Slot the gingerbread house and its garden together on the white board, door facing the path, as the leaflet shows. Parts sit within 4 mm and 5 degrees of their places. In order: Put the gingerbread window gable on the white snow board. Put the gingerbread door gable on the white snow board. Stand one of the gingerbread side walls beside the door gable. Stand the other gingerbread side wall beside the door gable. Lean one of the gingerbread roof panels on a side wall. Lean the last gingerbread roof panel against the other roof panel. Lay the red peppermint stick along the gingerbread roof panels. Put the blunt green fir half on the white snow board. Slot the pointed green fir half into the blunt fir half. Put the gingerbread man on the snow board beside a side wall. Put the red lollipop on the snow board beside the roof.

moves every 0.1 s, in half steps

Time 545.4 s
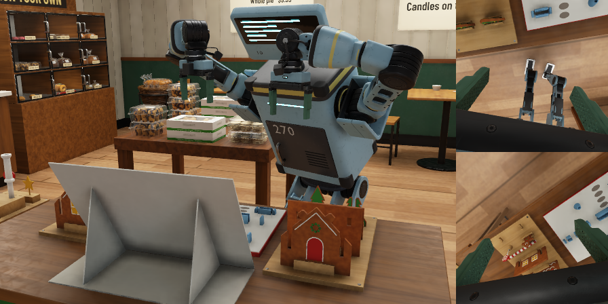C514 R474555628500600500573500432110e454518701 L543561592500600500427500568110e613525563

hold
R500502500 L500502500
Re499494502 Le501494498
R500502500e498486503 L500502500e503486499
Re498480503 Le504480500
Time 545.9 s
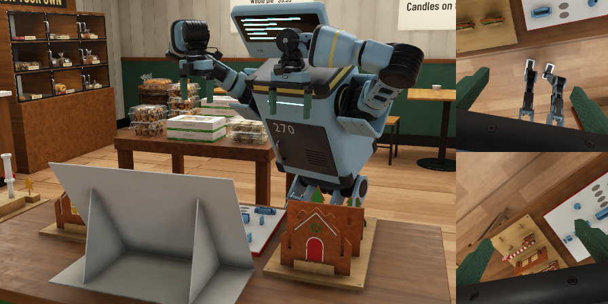C514 R473555628500600500573500432110e454516701 L543561592500600500427500568110e613524563

Re498480503 Le506480499
Re498478503 L500500500e504478500
R500498500e499482502 L500500500e504482500
Re499488502 L500498500e503488502
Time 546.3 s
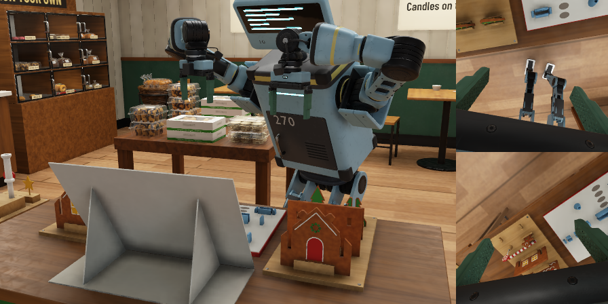C514 R474555628500600500573500432110e453512702 L543561591500600500427500568110e614519563

hold
hold
L500500500
R500498500
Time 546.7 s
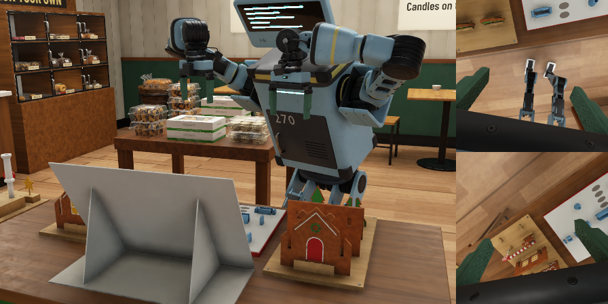C514 R474555628500600500573500432110e453511702 L543561591500600500427500568110e614519563

hold
B502499502
B509494512
B521488527
B534481543
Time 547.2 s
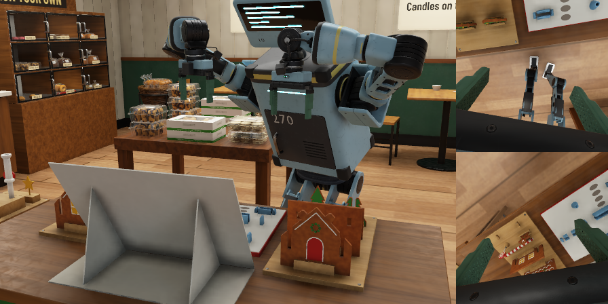C514 R473555623499600500576501435110e448511696 L543561589500600500424500565110e615519563

B544476555
B550473562
B553471565
B552472565
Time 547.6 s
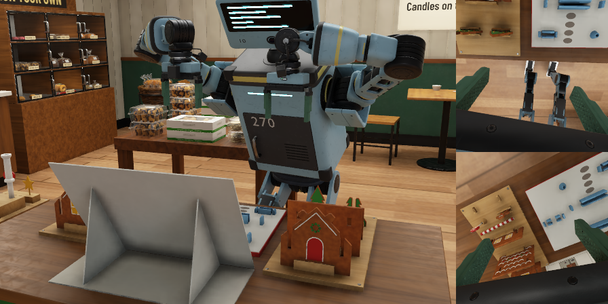C514 R464555597500600500586500449110e428511665 L539561576500600500414500551110e615519563

B547475560
B539479550
B529484537
B516490522
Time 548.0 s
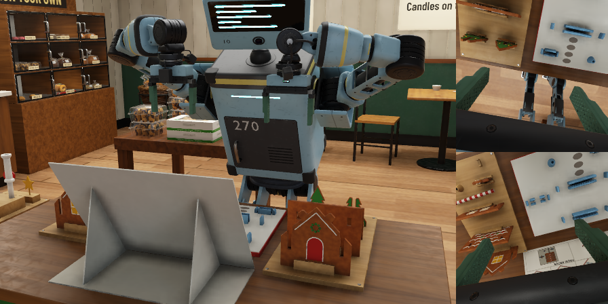C514 R461556574500600501593500462110e415511635 L539562565500600500407500538110e616519564

hold
hold
hold
hold
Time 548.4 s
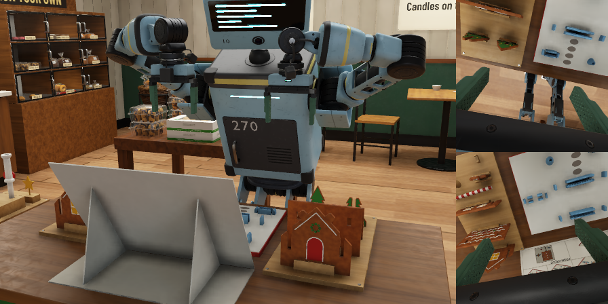C514 R462555572500600500594500465110e415511633 L540561564500600500407500536110e616519564

hold
hold
hold
hold
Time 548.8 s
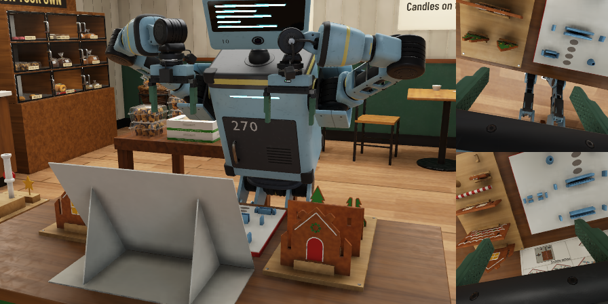C514 R461555572500600500594500465110e415511633 L539561564500600500407500536110e616519564

hold
hold
R483506494500510500493 L500504481500510500493
R468512487500520500482 L503508462500520500482
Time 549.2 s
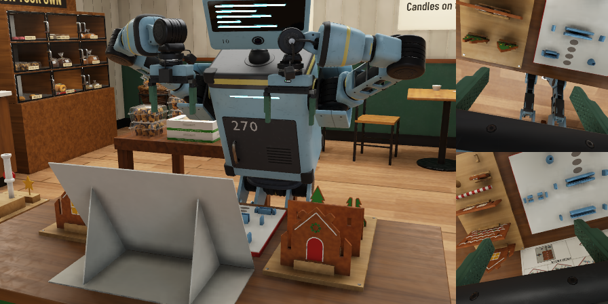C514 R460556571500600500593500462103e414512633 L539562562500600500408500538107e616519564

R454516480500528500500 L505512444500528500500
R444518476500534500489 L506512435500534500488
R440518476500538500500 L506510431500536500500
R440518476500538500489 L505508429498536499489
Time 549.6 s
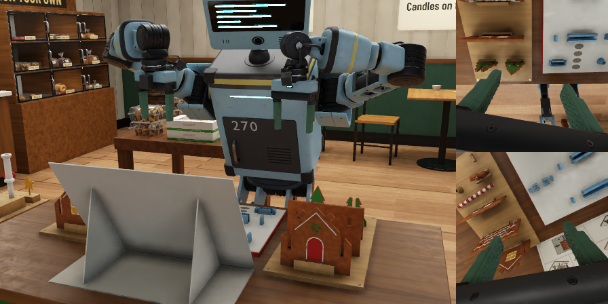C514 R449559566500600500581500441081e412515633 L541564549500600501419500559081e616524562

R440516476500538500500 L505508429498538499500e488508492
R441516474500538500490 L505508429500538500490
R441516474499536502500 L506508431500538500500
R440518476499536502490e499504497 L506510431498538499489
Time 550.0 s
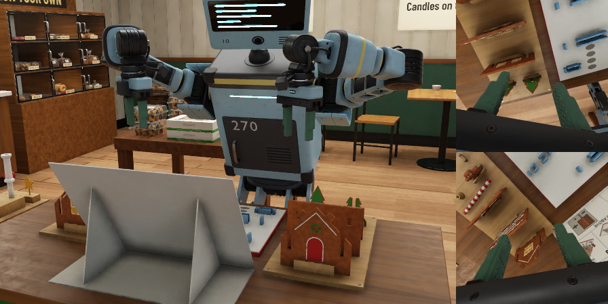C514 R436563561500600500561500421060e410517633 L542566533500600501439499579060e613527560

R440516476500538500500 L505510429498538499500
R440516476500538500488 L505510429498538499490
R441520474500536500500 L505512429500538500500
R441522474499536502500 L505514429500538500497
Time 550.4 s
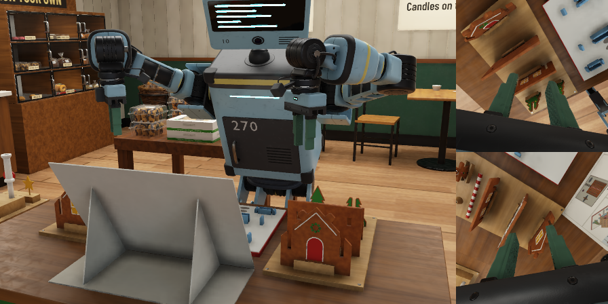C514 R423567555500600500536500407038e411520631 L543568518501600501464499593039e608530557

R441524477499538502500 L506516431497538501500
R443526478500538500500 L506516431497538501500e466508490
R445530479500538500500 L505520432498538499500e460508491
R445534479500538500497 L504526434498538499500e456508491
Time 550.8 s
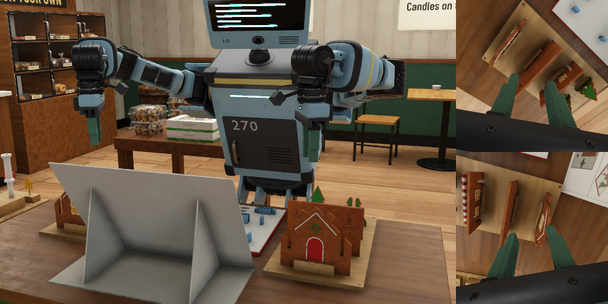C514 R410572550500600500508500400038e412524627 L544571503501600500492500600036e600532555

R448540481501536503500 L505536437500538500500
R455542481499536502500 L504538441500538500500
R463550484500536500500 L504548453498536499500
R470552488500536500500 L503552462497534501500
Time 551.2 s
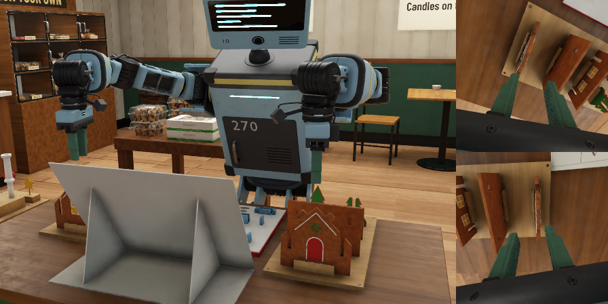C514 R400582546500600501480501402035e414531622 L545580491501600500520499598036e590537553

R483546494499528502500 L501548477499528502500
R490534496499520502500 L500536488500520500500
R497518501 L499518497498512499500
R500506500500504500500
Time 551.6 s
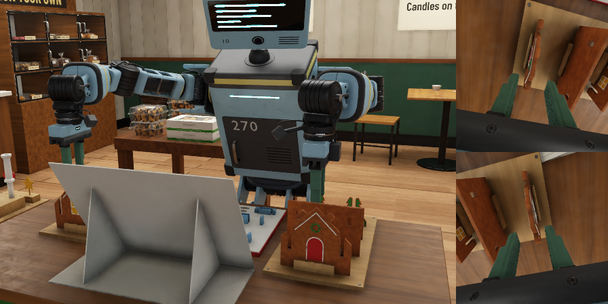C514 R398589545500600500465500406035e414535620 L546588488501600500535500594036e587541552

hold
hold
R501516498
R500532496499498502496
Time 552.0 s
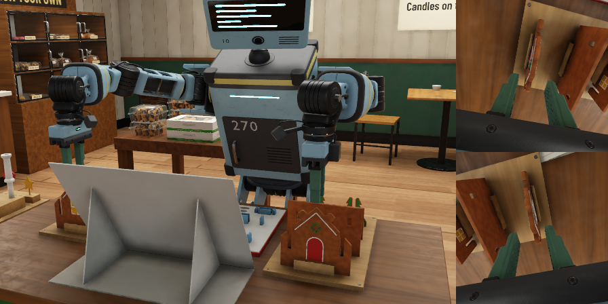C514 R398591545500600500465500407035e414536620 L546588488501600500536500593036e587541552

R499542497
R500542500
R500538500
R500530500
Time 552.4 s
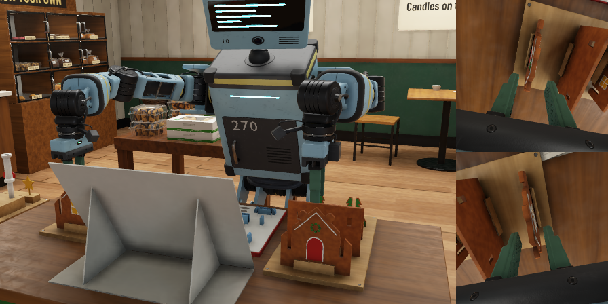C514 R398600544499600500465500406031e413540620 L545588488501600500536500593036e587541552

R500516500
hold
hold
R500500500498500499469
